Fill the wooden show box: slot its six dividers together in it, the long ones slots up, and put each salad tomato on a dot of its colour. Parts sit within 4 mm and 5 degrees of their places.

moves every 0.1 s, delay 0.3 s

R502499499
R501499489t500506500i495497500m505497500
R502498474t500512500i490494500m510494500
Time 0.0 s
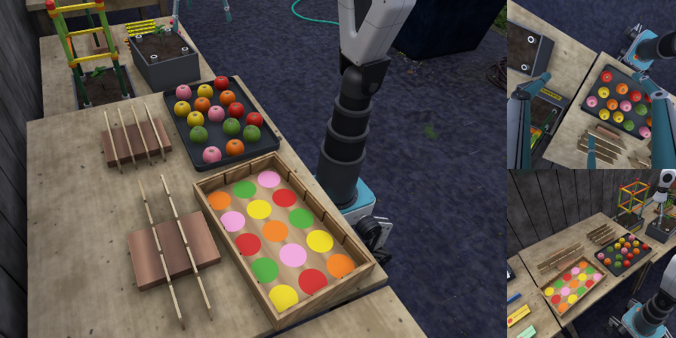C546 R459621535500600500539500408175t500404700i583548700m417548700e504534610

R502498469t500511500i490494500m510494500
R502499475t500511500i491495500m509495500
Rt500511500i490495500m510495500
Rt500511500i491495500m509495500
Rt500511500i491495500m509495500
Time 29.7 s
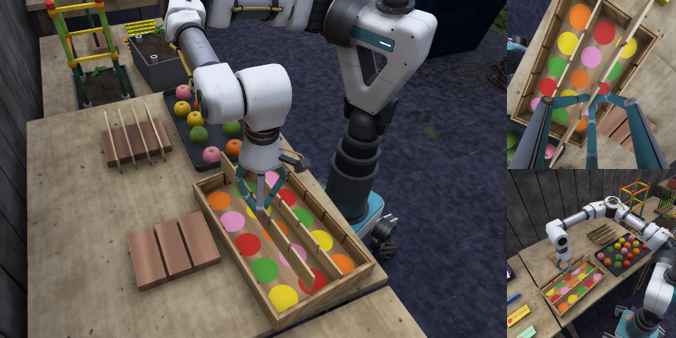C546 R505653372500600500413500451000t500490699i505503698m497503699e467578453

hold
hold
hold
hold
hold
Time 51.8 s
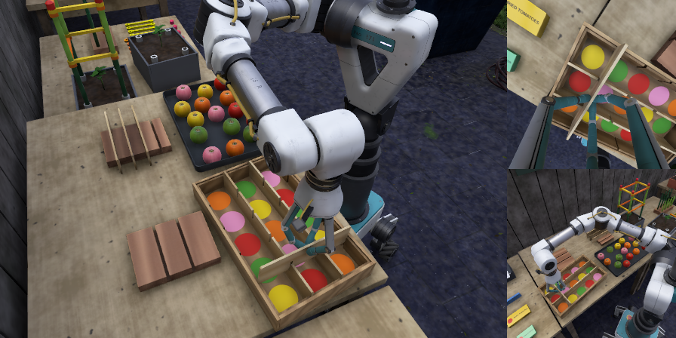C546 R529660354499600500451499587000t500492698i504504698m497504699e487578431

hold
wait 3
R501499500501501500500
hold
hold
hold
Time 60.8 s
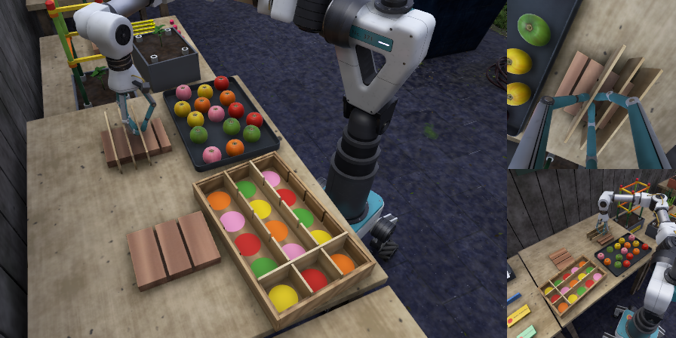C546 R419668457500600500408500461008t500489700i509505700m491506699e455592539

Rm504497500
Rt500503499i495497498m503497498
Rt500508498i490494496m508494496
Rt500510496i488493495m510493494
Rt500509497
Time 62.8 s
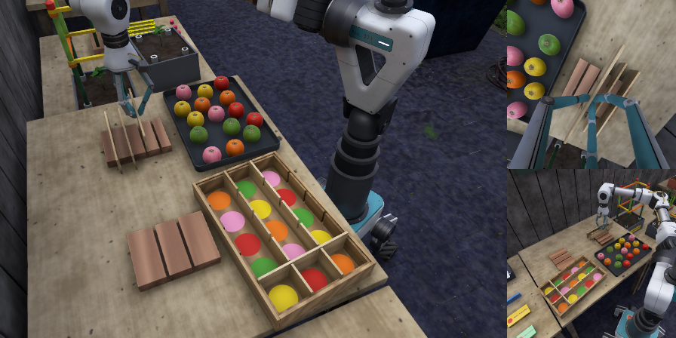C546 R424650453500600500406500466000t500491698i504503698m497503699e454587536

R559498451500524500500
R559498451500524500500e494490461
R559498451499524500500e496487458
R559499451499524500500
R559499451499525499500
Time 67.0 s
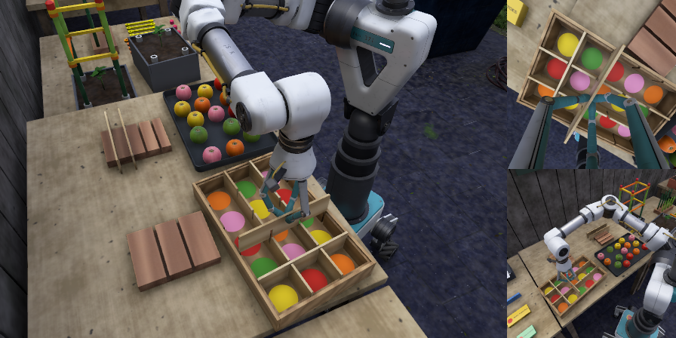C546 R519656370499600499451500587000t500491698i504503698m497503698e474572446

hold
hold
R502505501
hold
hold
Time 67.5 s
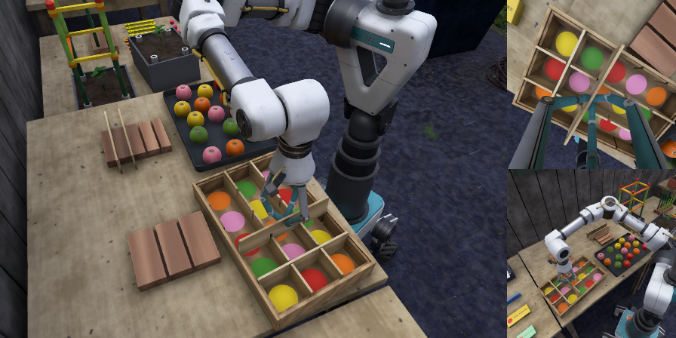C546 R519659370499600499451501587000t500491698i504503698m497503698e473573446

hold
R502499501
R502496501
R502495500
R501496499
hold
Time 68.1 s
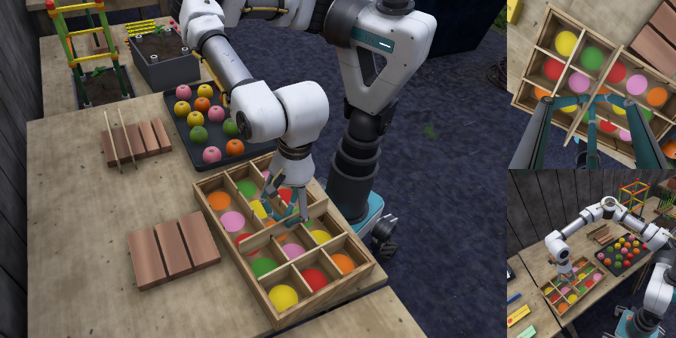C546 R519659370499600499451500587000t500491698i504503698m497503698e473573446

R501498499
R501500500
R502502500
R502504500
R502506500
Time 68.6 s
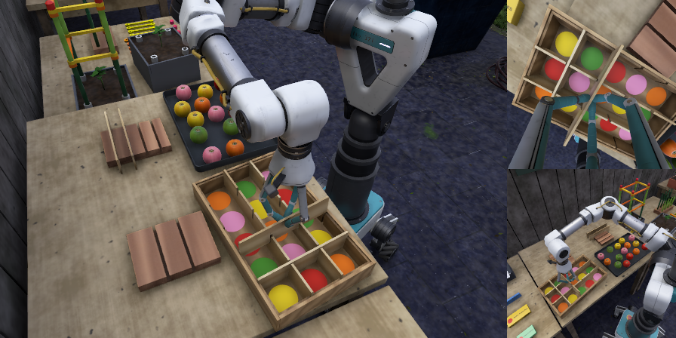C546 R519659370499600499451500587000t500491698i504503698m497503698e474573446

R501508500
R501509501
R501508501
hold
hold
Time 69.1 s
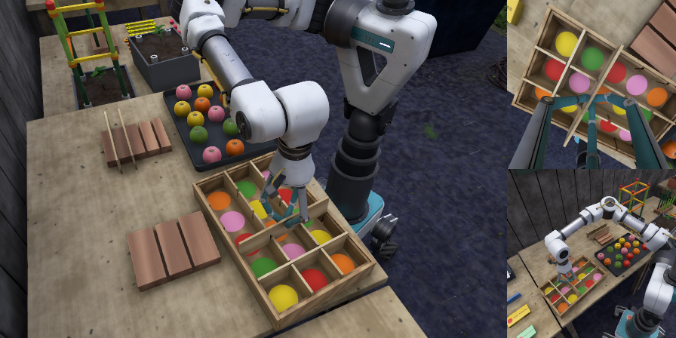C546 R519660370499600499451500587000t500491698i504503698m497503698e473574445

hold
R501503500500500500500
hold
R501504500t500523490i472483484m529482483
R502507501t500528487i467480480m534479479
R502510501t500528487i466479479m535478478
R502515501
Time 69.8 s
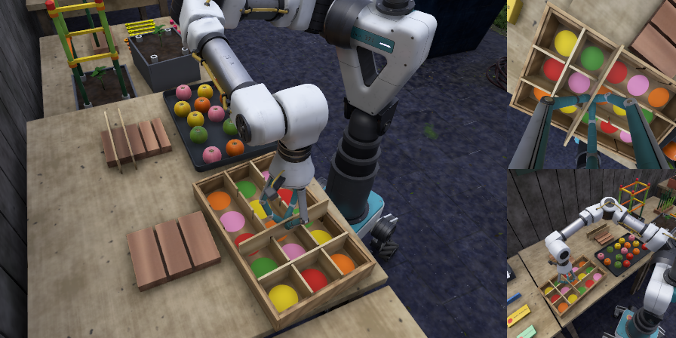C546 R519661370499600499451501587000t500491698i504503698m497503698e473574446

R502517501
R503518501
R502518501
R501514500
R501510500
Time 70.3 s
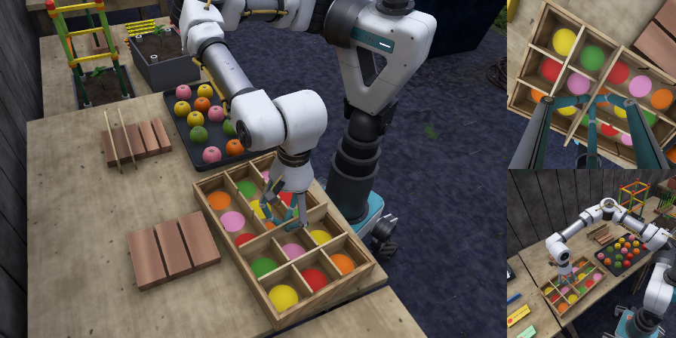C546 R519665370499600499451501587000t500492698i504504698m497504698e473577445

R501506500i466479479
R501506500
hold
hold
hold
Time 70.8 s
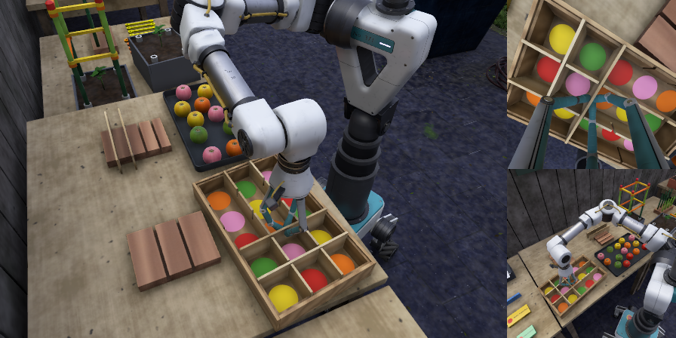C546 R519668370499600499451501587000t500492697i504504698m497504698e473578444

R501506500
R501507500
hold
hold
R501501501t500521492i473483486m527482485
R501497501t500507498i491494496m510494496
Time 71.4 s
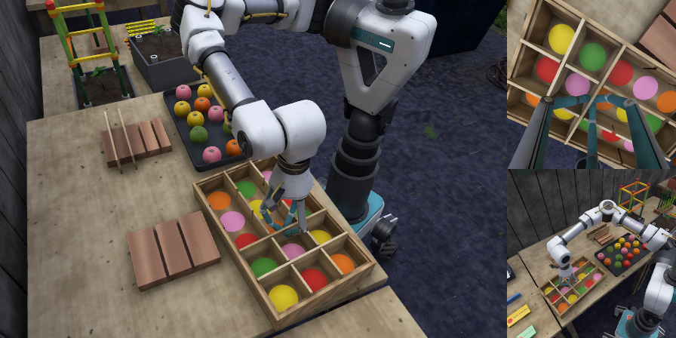C546 R519669370499600499451501587000t500492697i504504698m497504698e473579444

R501496501t500499500i501500500m499500500
R501495501i499500500m501500500
R502488500i500500499m500500499e501493502
R501479501t500500499i500500499m500500499e501488504
R497470503500498500500t500497499i503501499m497501499
R491466508500495500500t500490500i508504500m489505500
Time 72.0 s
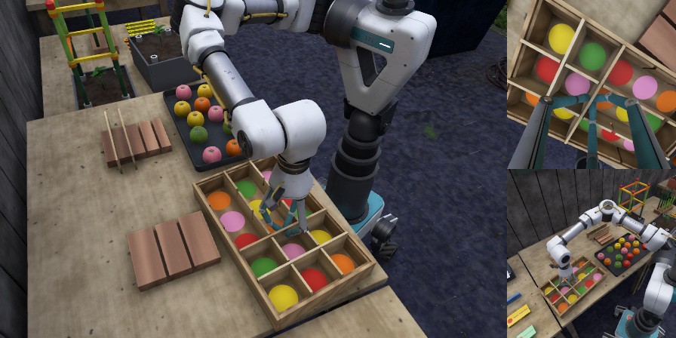C546 R519668370499600499451501587004t500490698i506505699m496505699e473578445

R480469516500491500500t500491502i508504501m489504501
R468475525500487500500t500496502i506502501m493502501
R457484534500483500500
R448491540501480500500
R443496543501478501500e468506556
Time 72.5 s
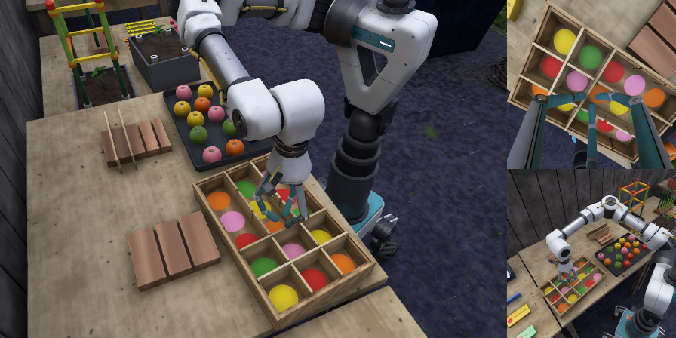C546 R515657373499600499446501584024t500480699i514509699m485510699e470572451

R441498545501477501500e471507557
R441499545501477501500e474507559
R441499546501477500500e477510559
R441499545501477500500e480511560
R441499545501477500500
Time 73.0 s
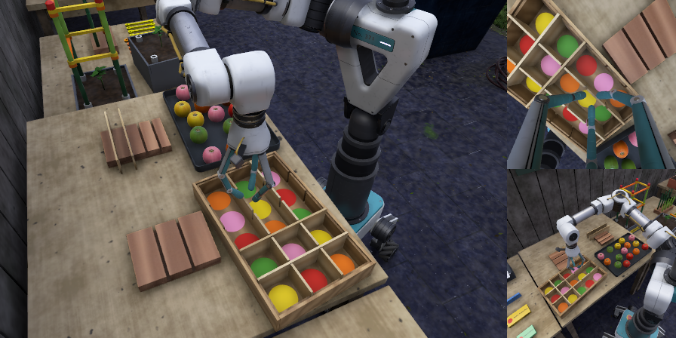C546 R494654389499600499425500566024t500481699i515509699m484509699e458574473

R442499546501477501500
R441499545500477501500
R441499545500477501500
R441499546501477500500e496511551
R441499545501477500500
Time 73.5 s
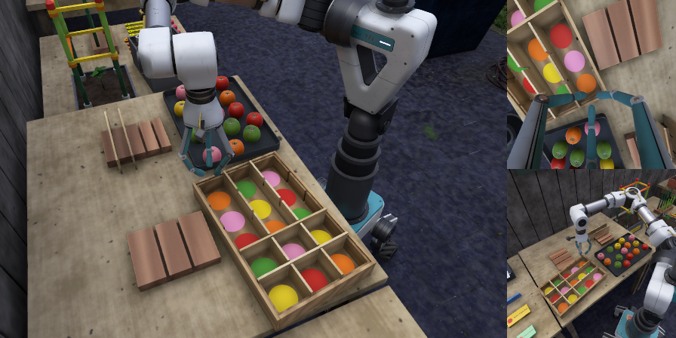C546 R471654407500600499408500540024t500481699i515509699m484509699e451578497

R441499545501476501500
R441499546501476501500
R441499546501477501500
R441498546501477501500e504508535
R441498545501477501500
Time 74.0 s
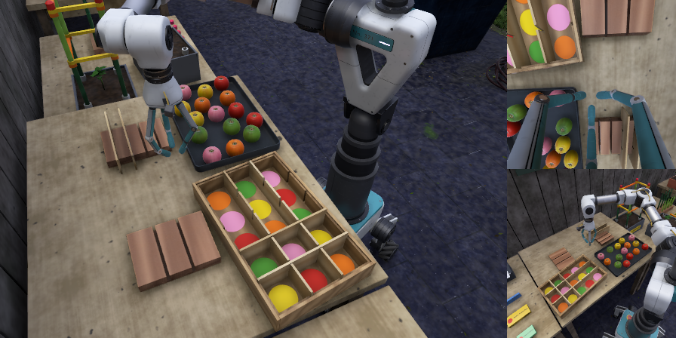C546 R447654424500600499400500510024t500481699i515509699m484509699e450583516

R442499545500477501500
R444501543500477500500
R451505538501480500500
R460509531501483501500
R475512520501488501500
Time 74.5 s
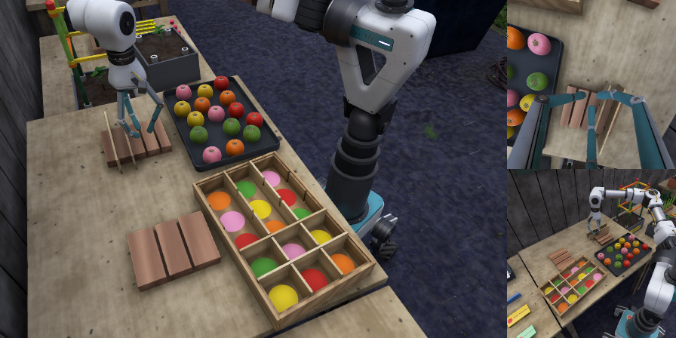C546 R423654442500600499402500479024t500481699i515509699m484509699e452586529

R488514511
R497510504
hold
hold
hold
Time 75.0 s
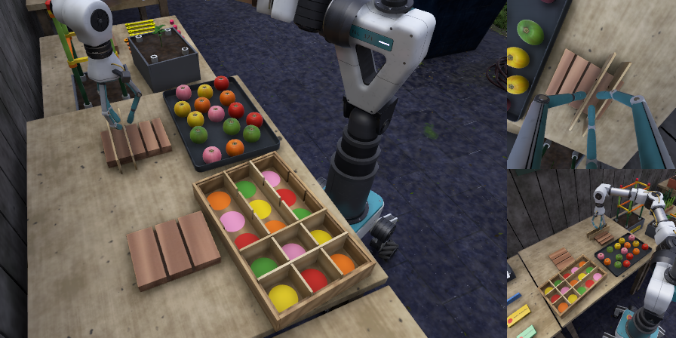C546 R410659453500600500408500461024t500481699i515509699m484509699e453589532

hold
R500504501t500504500i497498500m503498500
R499510502t500504499i496497499m505497499
R499516503t500501500i499500500m501499500
R500519502t500501500i499500500m501499500
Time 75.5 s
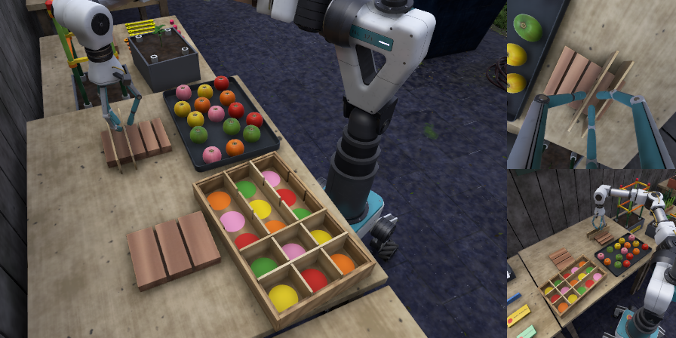C546 R410660453500600500408500460022t500482699i515509699m485509699e453589532

R501517501t500505499i494497498m506496498e500504501
R502514500t500500501i500499500m501500500
R502509500t500503499i496497499m505497499
Rt500498501i503502502m496502502
hold
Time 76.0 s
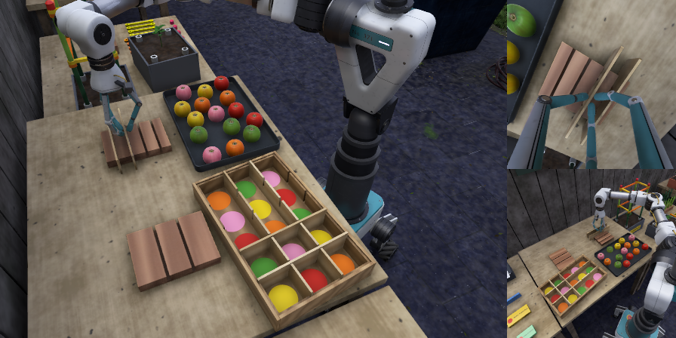C546 R410667453500600500408500460010t500487699i510506698m491505698e453591532

R501499500t500501501i500500501m500500501
Rt500505500i496498500m505498500
Rt500505500m505497500
Rt500505500i496498500m505497500
Rt500500499i496497500m500499500
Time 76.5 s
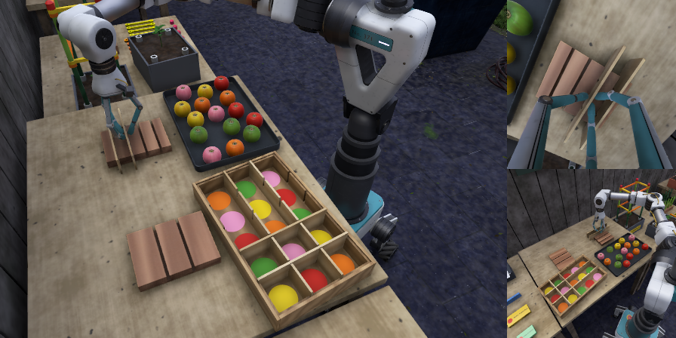C546 R410668453500600500408500460010t500488700i510506699m491506700e452591532

Ri496497500
Ri496496499
Rt500505499i497497498m506496498
Rt500509498i492495496m511494496
Rt500512496i489493494m513492494
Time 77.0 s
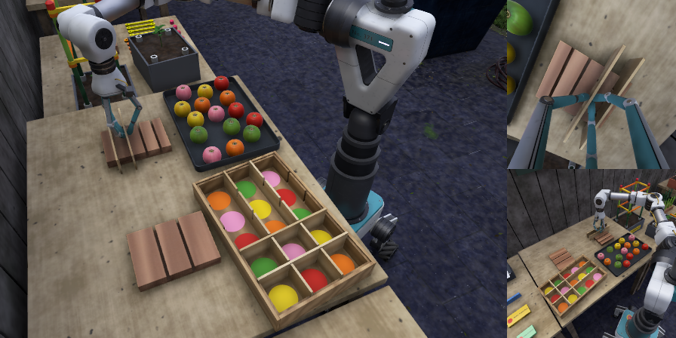C546 R410668453500600500408500460005t500488699i505504700m492504700e452591532

hold
Rt500510497
Ri490493496
hold
Ri490493495m511493495
hold
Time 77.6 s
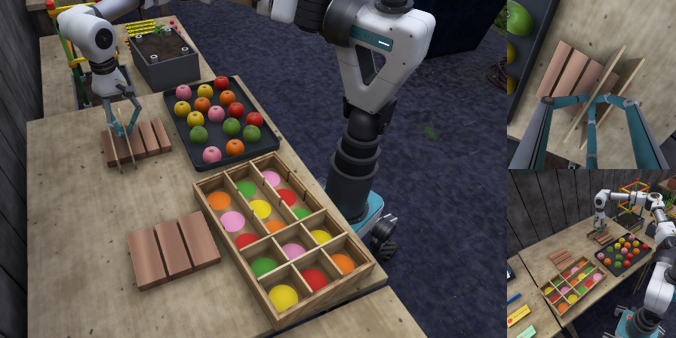C546 R410668453500600500408500460001t500490699i504504699m495504699e452591532

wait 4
R502497500
hold
hold
R501491500t500516494i483489491m518488491
R501483500t500522491i476485487m525484487
R501475500i475484487m526484486
R503469499
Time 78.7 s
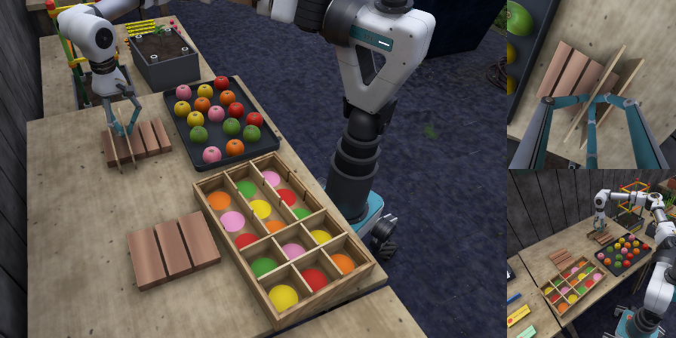C546 R410668453500600500408500460001t500491699i504504699m495504699e453591532

R505461498t500521491i475484486
R511454494500502500500
R525458484500508500500
R540468475500516500500e499485489
R552481466500522500500
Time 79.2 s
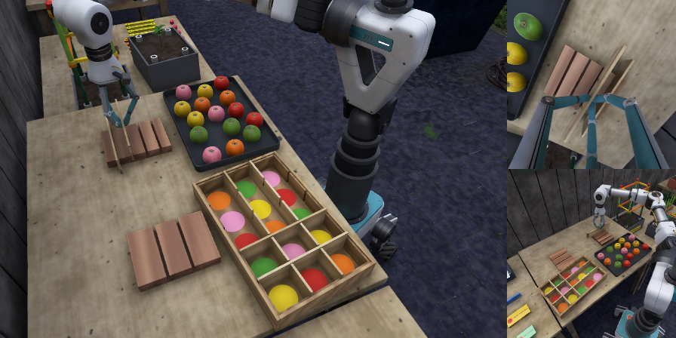C546 R410656453500600500408500461000t500491699i503504698m496504699e453588532

R559490462500525500500
R562496461500525500500
R563498460500526500500
R564498459500526499500
R564498459499526499500e497490469
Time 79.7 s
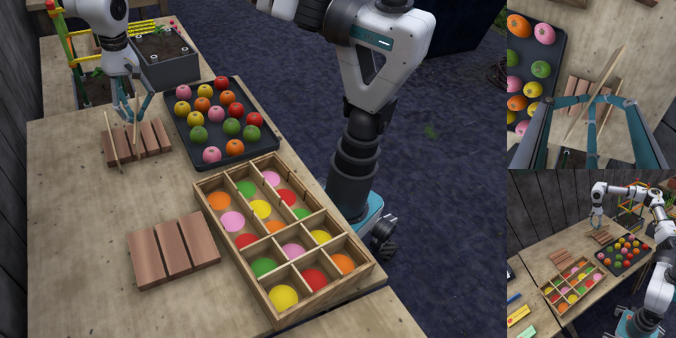C546 R429648440499600500401499486000t500491699i503504698m496504699e452583526

R564499459499527499500
R563499460500527500500
R563499460500527500500
R564498460500527500500
R564499460499526500500e504489454
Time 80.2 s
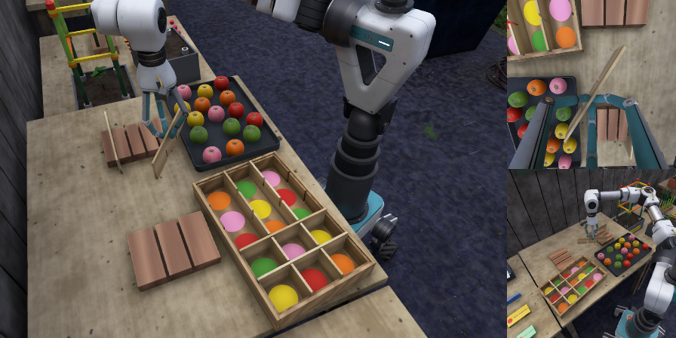C546 R453648424500600500402500522000t500491699i503504698m496504699e451579513

R564499460499526500500e507487451
R563499460499526499500e509485449
R563498460499527499500
R563499460500527499500
R563499460500526500500
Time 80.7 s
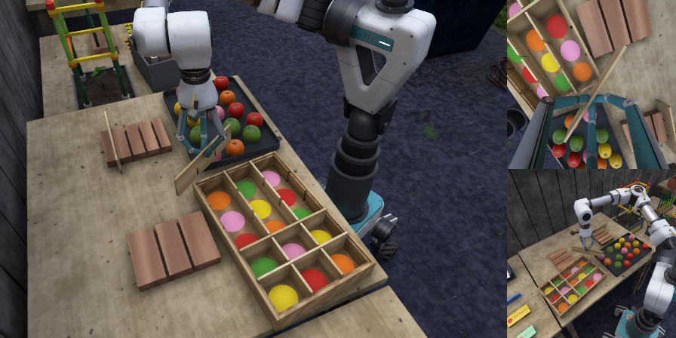C546 R477648408499600500416499554000t500491699i503504698m496504699e453573493

R559499462500524500500
R554500466499522500500
R543500473499518500500
R531501481499513500500
R521502487500509500500e509497482
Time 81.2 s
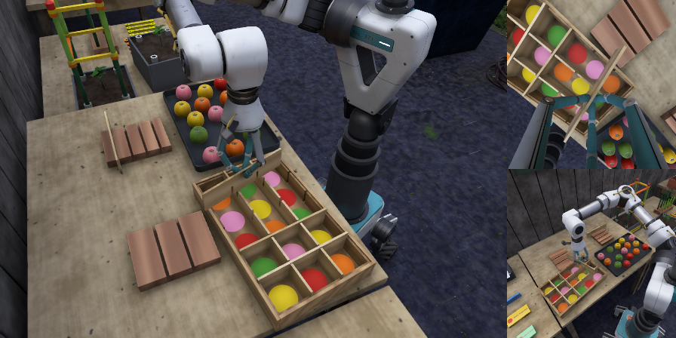C546 R500648392500600501439499579000t500491699i503504698m496504699e460569471

R515504491499505499500
R510506494
R507508497
R503507499500501500500
R502505500
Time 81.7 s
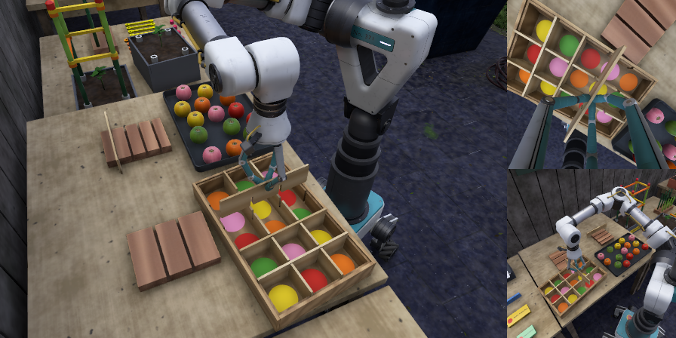C546 R509649386500600500450500587000t500491699i503504698m496504699e464567463

hold
hold
hold
hold
hold
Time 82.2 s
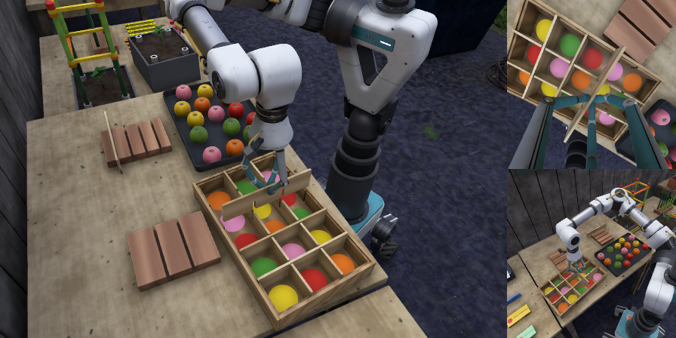C546 R510652386500600500451500587000t500491699i503504698m496504699e464568462

hold
R501500500
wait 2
R501501500500499500500
R501503500
R501504500500499499500
R501504500
R501505500
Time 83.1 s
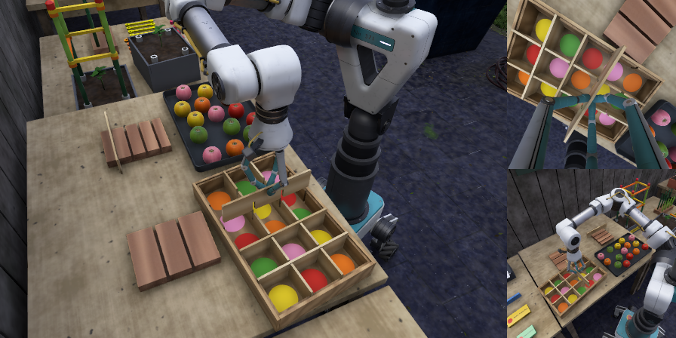C546 R510652386500600500450500587000t500491699i503504698m496504699e464569462

R501506500
R502507500
R502508500
R502509500
R502510500
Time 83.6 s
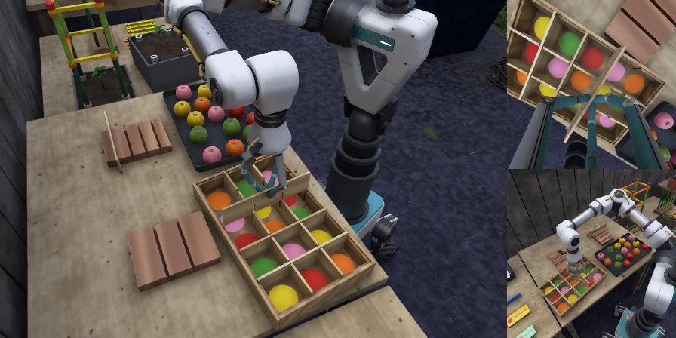C546 R509655386501600500450501586000t500491699i503504698m496504699e464571462

R501511500
R501511500
R501507500
hold
hold
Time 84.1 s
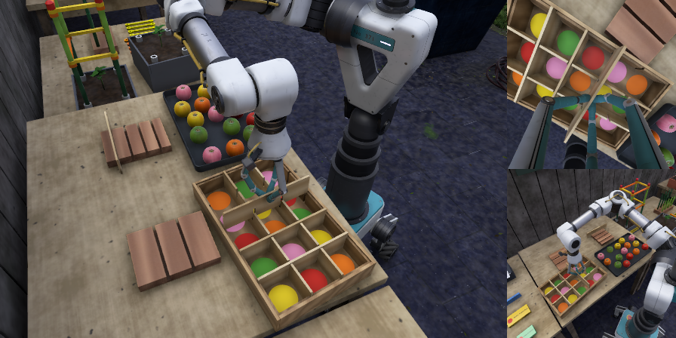C546 R510658386501600500450501586000t500492698i503504698m496504699e463572461

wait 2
R501500500
R501496500501500501500
R501496499502500501500
R502496498503500502500
R503497498503500502500
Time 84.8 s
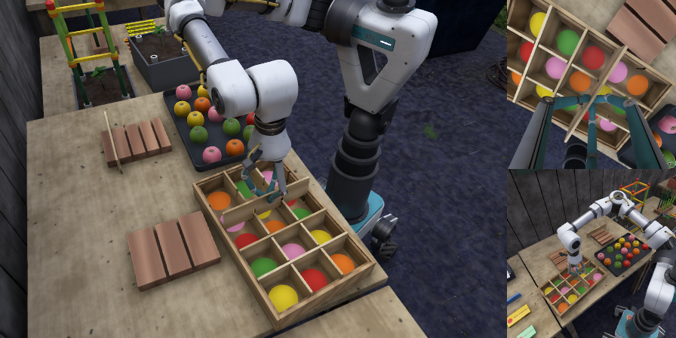C546 R510659386501600500450501586000t500492698i503504698m496504699e463573461

hold
R502500500
R501502500
R501504500
R501506500
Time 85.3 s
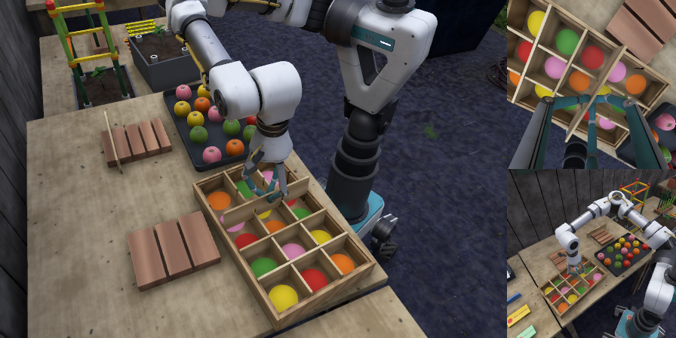C546 R510658386499600503450497586000t500492698i503504698m496504699e465572459

R501507500
R501508500
R501508500
hold
hold
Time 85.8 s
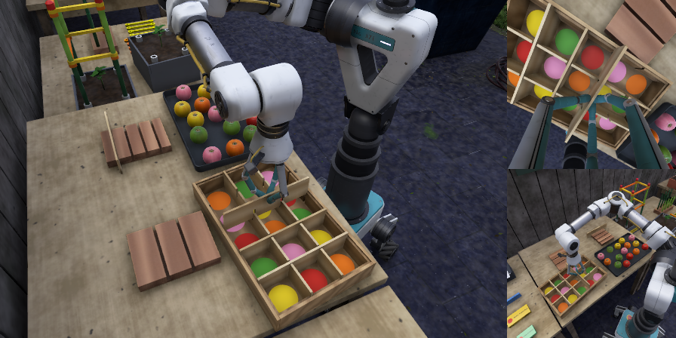C546 R510659386499600503450497586000t500492698i503504698m496504699e465572459

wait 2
R500500500
R500496500
R501496500502501501500
R502496500503501501500
hold
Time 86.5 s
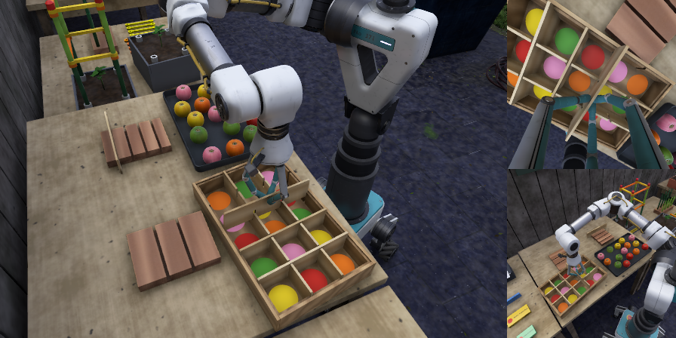C546 R510660386499600503450497586000t500492698i503504698m496504699e465573459

hold
hold
hold
hold
hold
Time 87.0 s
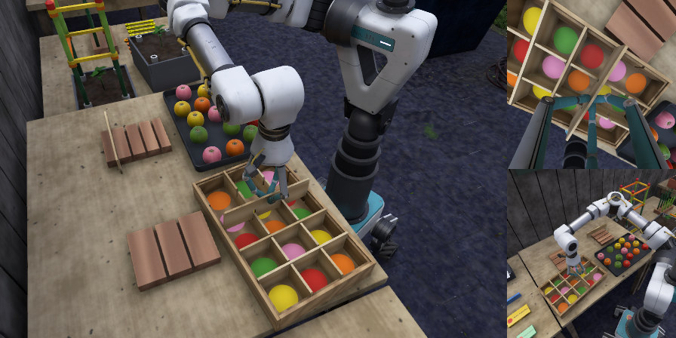C546 R510659386499600506450494587000t500492698i503504699m496504699e466572457

hold
R501498500501501501500
hold
hold
R501499500501501500500
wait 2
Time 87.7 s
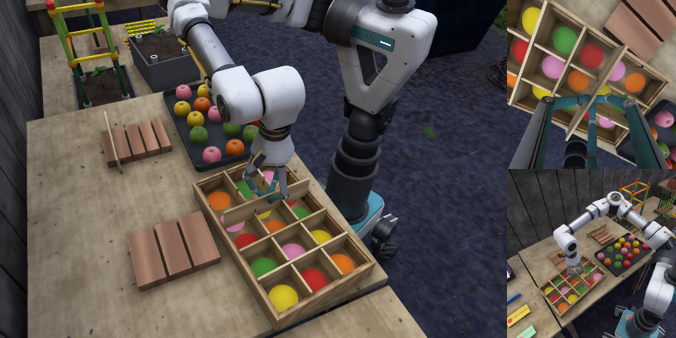C546 R510659386498600506451493587000t500492698i503504699m496504699e466572457

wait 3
R502501500
R502503501
R502505501
R502505500e500500500
R502506500e500502499
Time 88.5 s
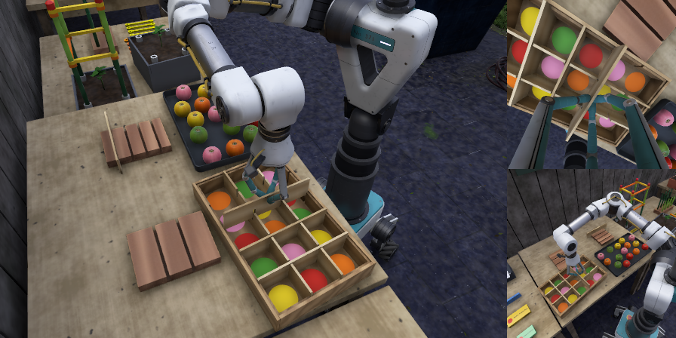C546 R510659386498600507452493587000t500492698i503504699m496504699e466572456

R502506500
hold
hold
R502503501
hold
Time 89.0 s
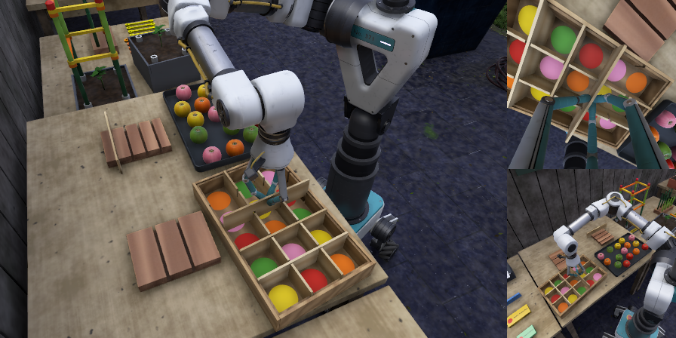C546 R510661386498600507452493587000t500492698i503504698m496504699e466572456

hold
R501505500t500527488i468479480m533479479
R501509500t500528487i466478478m535478478
R501513500t500528487i465478478m535477478
R501516500
R501516500t500528487
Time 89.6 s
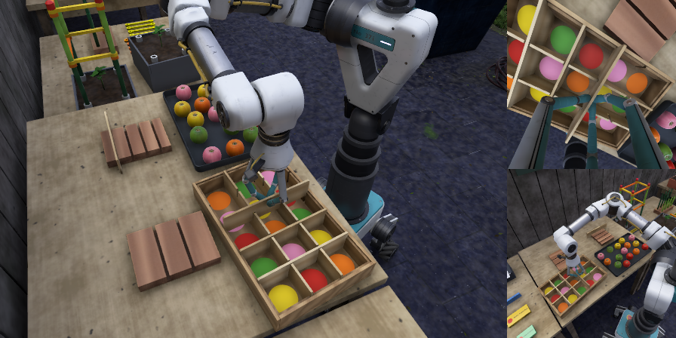C546 R510662386498600507452493587000t500492698i503504698m497504699e466573456

R501516500
R501513500
R502509500
hold
R501504500
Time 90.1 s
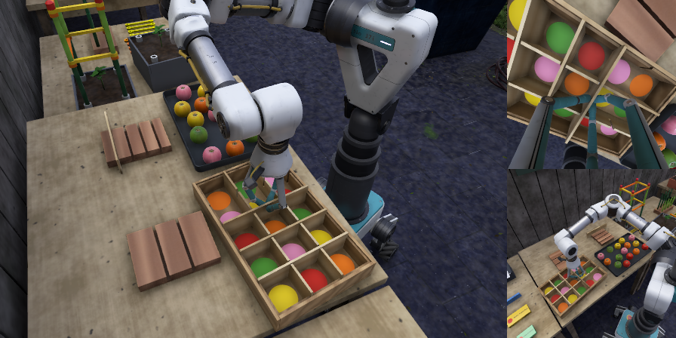C546 R510668386498600507452493587000t500493697i503504698m497504699e466576455

R501504500
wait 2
R501500500t500514495i482488491m519488491
R501497500t500500501i500500501m500500501
R501496500t500499500i501500500m499500500
R501495500t500501499i499499499m501499499
R502488500t500501499i499499499m501499499
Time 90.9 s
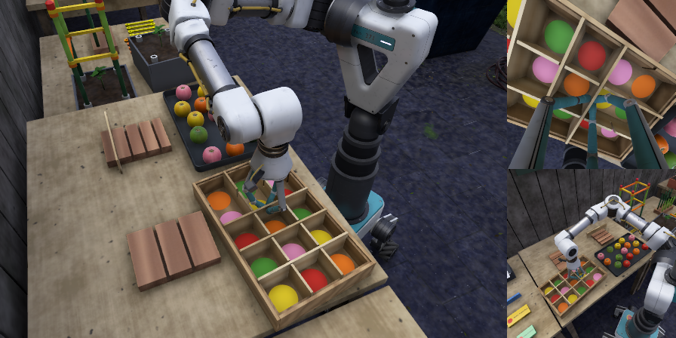C546 R510669386498600507452493587000t500493698i504505699m496505699e466576455

R501479501t500500499i500500499m500500499
R497470503500498501500t500492500i508504500m492503500
R490465507500495501500t500488501i510504500m491503500
R477469514500490500500m492503500
R464475521500485499500t500498501i504500500m496501500e483492536
